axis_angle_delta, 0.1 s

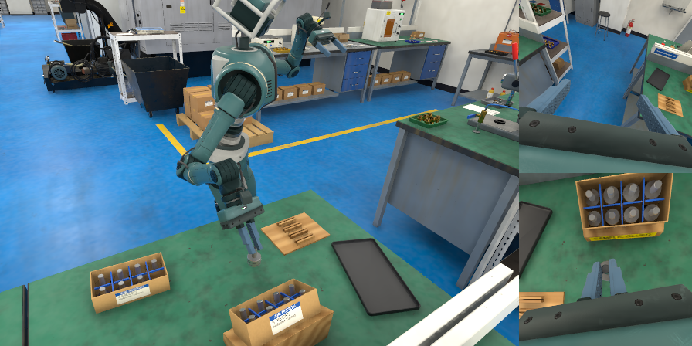R 160 -673 139, 44 -43 -79, -69 -73 1, 13. L 398 200 487, 68 -55 -48, -64 -76 -4, 110. Base. Camera 212 -1292 726, -7 86 -51, 99 10 4

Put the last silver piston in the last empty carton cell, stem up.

right position: -5.2 -0.8 0.0; rotation: 0.00 0.16 -0.99 3.0; gripper: 0.0
left position: 0.0 0.0 0.0
base: 0.0 0.0 0.0
